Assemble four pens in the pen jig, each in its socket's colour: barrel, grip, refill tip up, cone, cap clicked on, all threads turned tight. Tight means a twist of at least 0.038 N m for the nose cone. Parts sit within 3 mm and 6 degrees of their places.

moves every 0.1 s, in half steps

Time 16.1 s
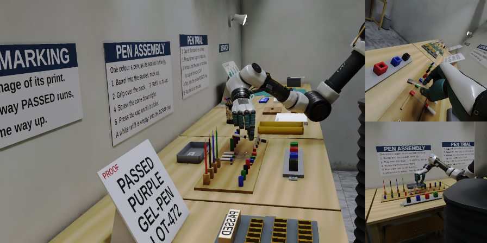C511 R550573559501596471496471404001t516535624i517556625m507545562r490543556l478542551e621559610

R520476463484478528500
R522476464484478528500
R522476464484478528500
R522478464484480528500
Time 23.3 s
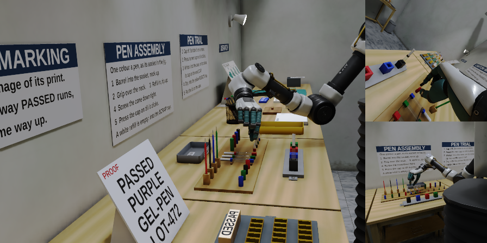C511 R548570546494593463508463407007t515531624i516562626m506544574r490540566l479539560e620560600

R471508497515522469500
R471510497514522471500
R469508496514522471500
R471510497516524472500
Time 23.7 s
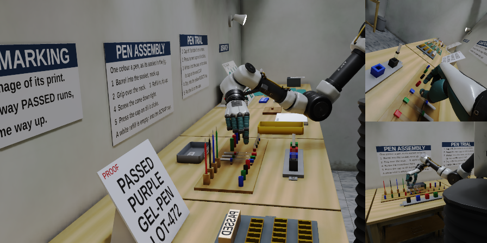C511 R542573546510596473486474404007t515531624i516562626m506544574r490540566l479539560e613555593

R471510497516522472500
R469512499515522474500
R475514498512518479500
R489520498508510488500
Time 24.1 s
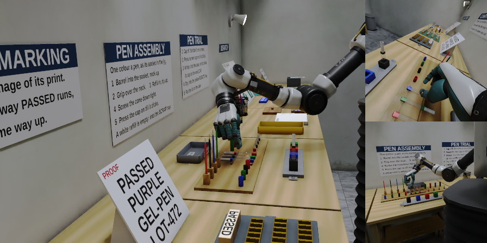C511 R537576545524595480468489406007t515531624i516562626m506544574r490540566l479539560e607548588

R498516499
R503508499
hold
hold
